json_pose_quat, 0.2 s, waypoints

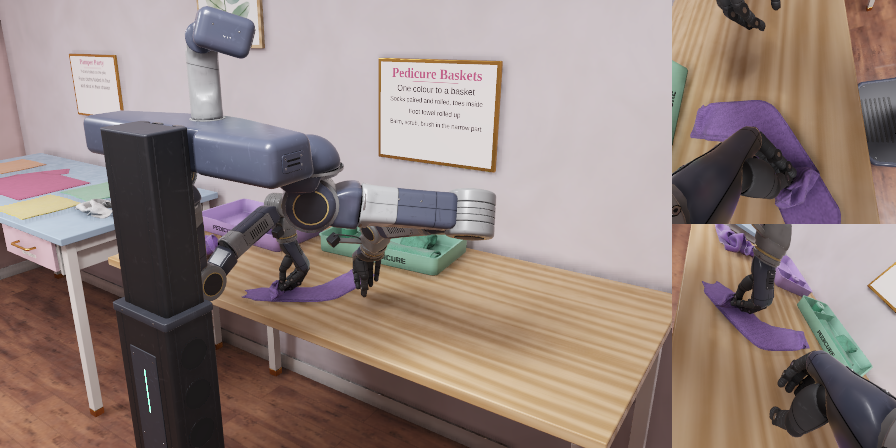R 422 -83 88, 0 0 -100, 68 73 0, 28, tips 15 25 125, 21 68 125, 4 69 125, -13 69 121, -28 71 109. L 402 173 30, -29 37 -88, -49 73 47, 0, tips 13 -42 124, 23 -43 123, 4 -51 128, -13 -46 122, -28 -48 109. Base. Camera -741 -921 751, 74 59 -32, 61 -79 -2
{"right": {"position": [0.422, -0.083, 0.088], "rotation": [0.003, -0.366, -0.931, -0.001], "gripper": 0.028, "thumb": [0.015, 0.025, 0.125], "index": [0.021, 0.068, 0.125], "middle": [0.004, 0.069, 0.125], "ring": [-0.013, 0.069, 0.121], "little": [-0.028, 0.071, 0.109]}, "left": {"position": [0.402, 0.173, 0.030], "rotation": [0.087, 0.286, -0.927, -0.226], "gripper": 0.000, "thumb": [0.013, -0.042, 0.124], "index": [0.023, -0.043, 0.123], "middle": [0.004, -0.051, 0.128], "ring": [-0.013, -0.046, 0.122], "little": [-0.028, -0.048, 0.109]}, "base": [0.000, 0.000, 0.000]}

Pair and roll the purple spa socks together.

{"right": {"gripper": 0.029}, "left": {"position": [0.402, 0.172, 0.029], "rotation": [0.085, 0.286, -0.928, -0.222], "thumb": [0.017, -0.064, 0.115], "index": [0.019, -0.036, 0.119], "middle": [0.005, -0.041, 0.122], "little": [-0.027, -0.048, 0.109]}}
